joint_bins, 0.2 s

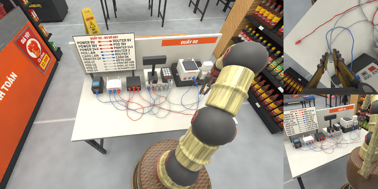R joints 53 27 25 82 0 45 2, 408 -510 944, 0 0 -100, 82 57 0, 17. Torso joints 253. Base. Camera 43 158 1735, 54 -21 -82, -36 -93 0

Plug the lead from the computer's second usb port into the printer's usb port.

118 131 124 122 128 134 92 0 128 128 128 128
